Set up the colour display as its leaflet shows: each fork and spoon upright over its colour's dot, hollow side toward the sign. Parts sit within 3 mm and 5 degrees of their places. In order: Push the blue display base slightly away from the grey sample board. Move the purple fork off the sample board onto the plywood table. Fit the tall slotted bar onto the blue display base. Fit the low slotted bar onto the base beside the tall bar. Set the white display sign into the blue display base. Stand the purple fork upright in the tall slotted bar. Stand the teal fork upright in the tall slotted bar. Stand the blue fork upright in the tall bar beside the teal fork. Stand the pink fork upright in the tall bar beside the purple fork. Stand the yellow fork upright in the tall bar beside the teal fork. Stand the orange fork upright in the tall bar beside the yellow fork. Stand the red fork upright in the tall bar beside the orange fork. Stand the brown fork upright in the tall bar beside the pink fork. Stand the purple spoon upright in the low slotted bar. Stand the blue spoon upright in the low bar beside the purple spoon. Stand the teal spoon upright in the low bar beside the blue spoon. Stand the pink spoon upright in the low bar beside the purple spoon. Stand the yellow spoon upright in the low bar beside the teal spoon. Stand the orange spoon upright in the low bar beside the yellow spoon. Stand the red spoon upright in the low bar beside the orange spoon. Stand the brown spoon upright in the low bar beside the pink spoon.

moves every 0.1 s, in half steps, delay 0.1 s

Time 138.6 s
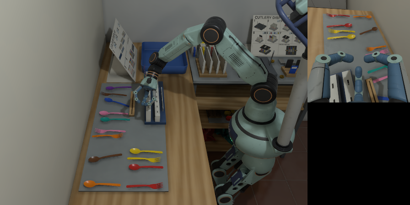C541 R485743527472566430419523554028t500478632i519511632m481511632e566648545

R424540473532524451500
R427542481535534456500
R430544484538546465500
R430548487541554470500
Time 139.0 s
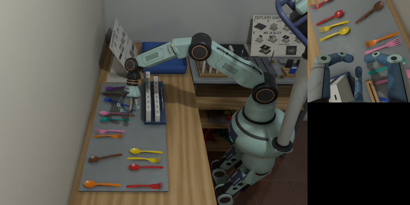C541 R469753521493587451439535571028t500478632i519511632m481511632e552664537

R435546488542558482500
R440550491539558490500
R450550492534550499500
R464552494524540503500
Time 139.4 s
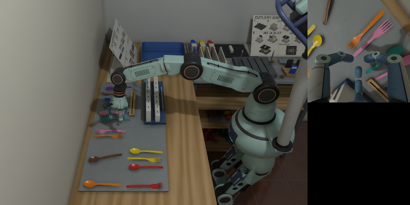C541 R455764519495598481479517596028t500478632i519511632m481511632e543684527

R481548496513524504500
R493540499
R496522502501502501500
R499508501
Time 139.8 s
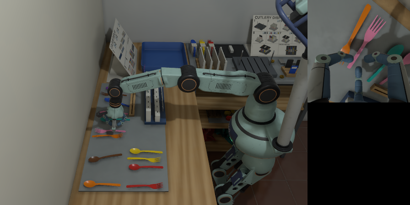C541 R450774518492599494498506600028t500478632i519511632m481511632e541696522

hold
hold
hold
R500510500500502500500
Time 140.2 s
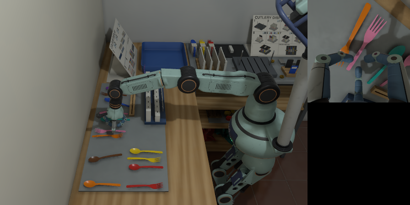C541 R450775519491599495498505600028t500478632i519511632m481511632e541697522

R500520497500504500500
R500524497
R500518500
R500516500
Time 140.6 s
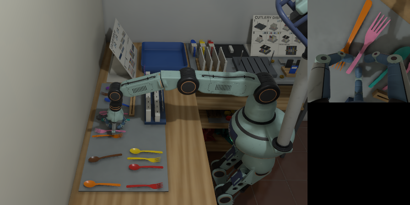C541 R450779518491599495500505600028t500478632i519511632m481511632e541698522

R500512500t500506500i496497500m504498500
R500508500
hold
R500502500t500501500i499499500
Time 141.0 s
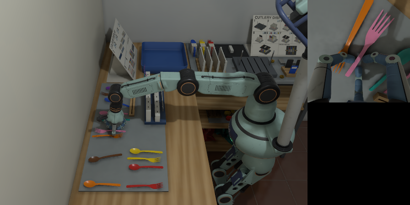C541 R450781518491599495500505600020t500483632i516509632m484509632e541700522

R500502500t500501499i497499498m502499499
Rt500503498i495497497m505497498
hold
R504500507m504498498
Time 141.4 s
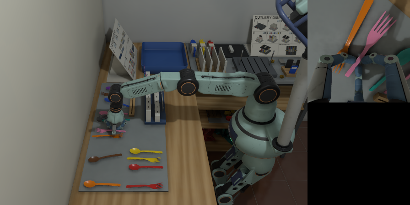C541 R450781518491599495500505600015t500484632i513508631m487508631e541700522

R510500515500498500500t500503499i497498499
R515500522m503498499
R518500525500498500500
R525500520t500504498i498498499
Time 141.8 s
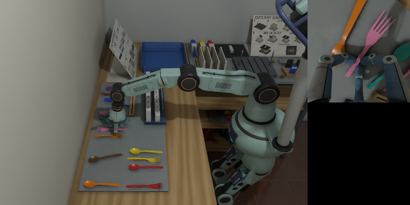C541 R452781521491599495499505600012t500485632i511507630m489507630e541695523

R532500516t500503499
R534500513500502500500i500499500m500499500
R531500510t500502500i501499501m499499501
R527500509t500501500i501500501m498500501
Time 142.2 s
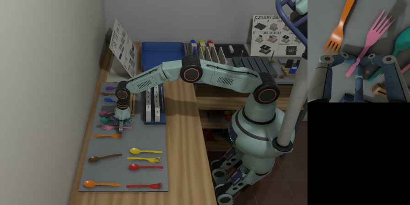C541 R459781525491599495499505600011t500485632i510507630m489507631e544683525

R521502506i501500501
R511502502i501500501
R503502500500502500500t500500499
Rt500501500
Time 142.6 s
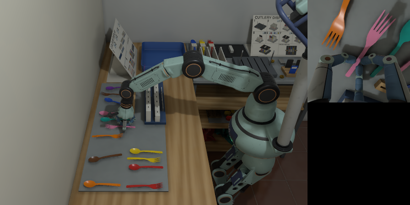C541 R463781526491599495499505600012t500485632i511507631m488508631e545678526

Rt500499500i501500500m499500500
Rt500497500i503501499m497502500
Rt500495500i505503499m495503500
R500500500t500493500i507504500m493504501
Rt500496500i506503501m492503502
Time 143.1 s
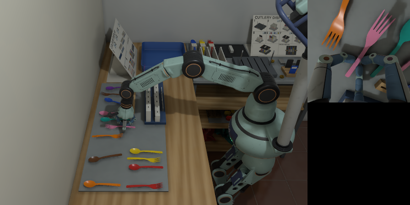C541 R463781526491599495500505600017t500482632i513508631m487509631e545678526

Ri504501502m493503502
R500500500m494502502
R500496500m494502502
R497490500500500497500
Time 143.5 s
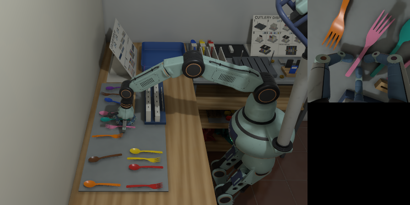C541 R463781526491599495500505600028t500478632i519511632m481511631e545678526

R490484499500500494500m498500502
R484480499500500494500m503499500
R482482499501500493500
R480484501500500492500m504499499
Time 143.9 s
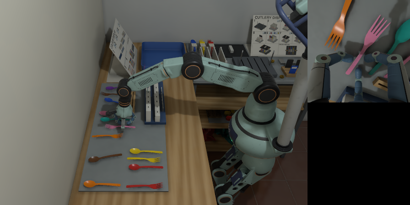C541 R462778526493600495500505600031t500478632i519511633m477513633e545680526

R483490501500500492500
R486494500500500494500
hold
hold
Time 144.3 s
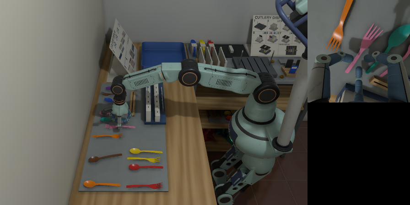C541 R458775526499600495500505600029t500478632i519511633m481512633e542690526

hold
hold
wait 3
R499510501
R497520503
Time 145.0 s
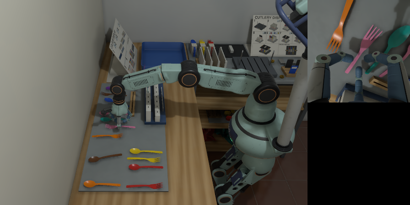C541 R458775526500600495500505600028t500478632i519511633m481512633e542691526

R499522501
R500520500
R500514500
R500510500t500504500i496498500m504497500
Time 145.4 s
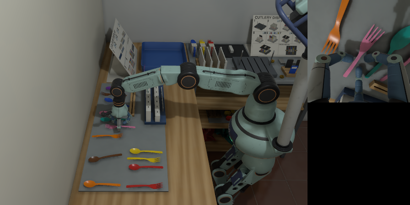C541 R457779526500600495500505600028t500478632i519511633m481512633e541694526

R500506500
R500506500t500504500i496498500m504497500
Rt500504500i496498500m504497500
Ri496498500m504498500
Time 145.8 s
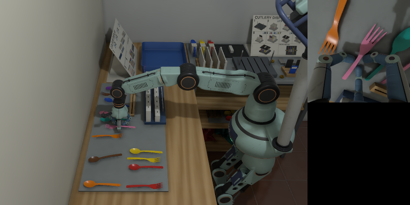C541 R457781526500600495500505600022t500481632i516509633m484509633e541695526

Rt500504500i496498500m504498500
Rt500504500i496497500m504498500
Rt500499500i496497500m504497500
Rt500501498i498498498m502499498
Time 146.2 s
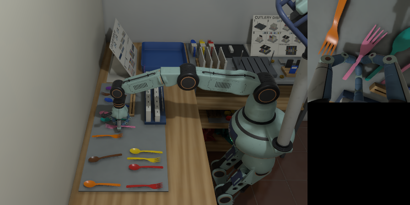C541 R457781526500600495500505600013t500485633i512507633m488507633e541695526

Rt500503497i496497496m504497496
Rt500506497i495497495m505497495
Rt500505497
Rt500506497i495497497m505496497
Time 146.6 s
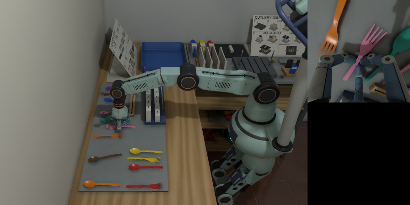C541 R457781526500600495500505600008t500485632i509506631m491506631e541696526

R500496500
R500492500
R500486500
R500480500
